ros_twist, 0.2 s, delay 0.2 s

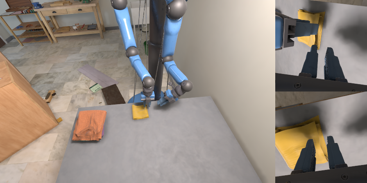R 401 213 852, 9 -1 -100, -61 79 -6, 26. L 362 302 893, 43 -56 -71, -43 56 -71, 18. Base. Camera 893 529 1643, -53 -42 -73, -57 82 -6

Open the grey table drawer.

right_twist: {linear: {x: 0.011, y: -0.029, z: 0.032}, angular: {x: 0.12, y: -0.02, z: 0.01}}
right_gripper: {position: 0.026}
left_twist: {linear: {x: 0.000, y: 0.000, z: 0.000}, angular: {x: 0.00, y: 0.00, z: 0.00}}
left_gripper: {position: 0.018}
cmd_vel: {linear: {x: 0.000, y: 0.000}, angular: {z: 0.00}}
